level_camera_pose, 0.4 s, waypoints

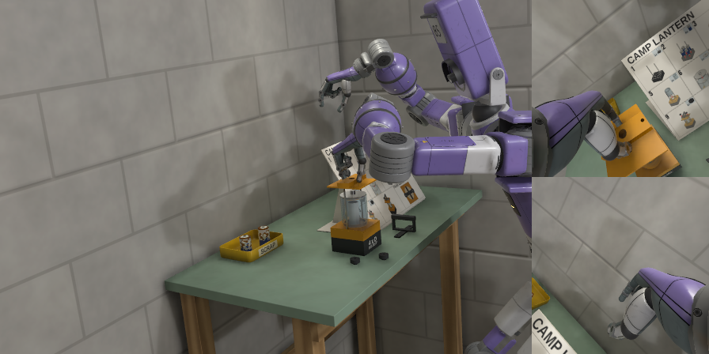R 181 262 1987, -32 94 12, -88 -34 33, 28, tips 16 17 124, 15 77 126, 6 44 74, -10 40 66. L 194 433 1706, 1 100 0, 79 -1 -61, 18, tips 16 -23 124, 15 -68 125, 7 -45 63, -10 -43 56. Base. Camera 643, -2 23 97, 99 11 0
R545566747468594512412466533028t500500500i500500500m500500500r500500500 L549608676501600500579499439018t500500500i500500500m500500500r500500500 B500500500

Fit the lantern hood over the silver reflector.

L549609677501600500579499439003t500480495i503519494r500500501
